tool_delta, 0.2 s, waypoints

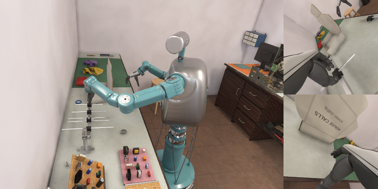R -13 784 1663, 0 100 0, -96 0 27, 96, tips 15 -12 123, 21 106 124, 4 106 125. L -301 731 1203, -15 99 -3, 19 -1 -98, 30, tips 15 -25 124, 21 -69 125, 4 -70 125. Base. Camera 886, 4 47 88, 100 -9 0

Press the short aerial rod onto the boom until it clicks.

L499499499500514500501t500500500i500501500m500500500 B500500500
